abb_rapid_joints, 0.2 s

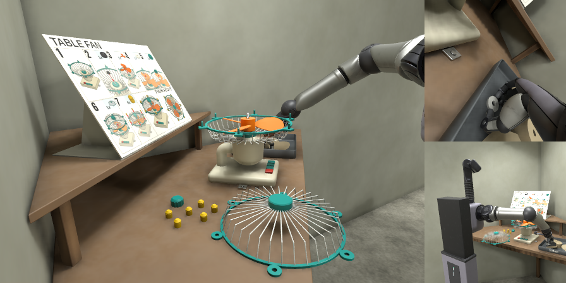R joints 131 82 15 90 -99 -18 20, 469 -449 761, 3 0 -100, 100 -8 3, 16, tips 14 19 90, 14 58 91, 5 36 62, -8 34 56. Torso joints 716. Base. Camera 349 541 1096, 30 -92 -27, -95 -30 -4
MoveAbsJ [130.8,82.0,14.9,90.1,-99.0,-17.8,20.3], vmax, fine, tool0;
g_MoveTo 15.7;
Set_thumb [13.6,18.9,90.0];
Set_index [14.2,58.0,91.2];
Set_middle [5.0,36.5,62.5];
Set_ring [-8.3,33.5,55.6];
Set_torso [715.6];
Set_base [0.0,0.0,0.0];

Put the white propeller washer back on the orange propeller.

MoveAbsJ [130.7,82.0,14.9,90.1,-99.0,-17.6,20.3], vmax, fine, tool0;
g_MoveTo 14.0;
Set_thumb [14.3,20.3,90.2];
Set_index [14.9,55.0,91.2];
Set_middle [5.0,36.5,61.5];
Set_ring [-8.3,33.6,55.4];
Set_base [-0.1,0.1,0.0];
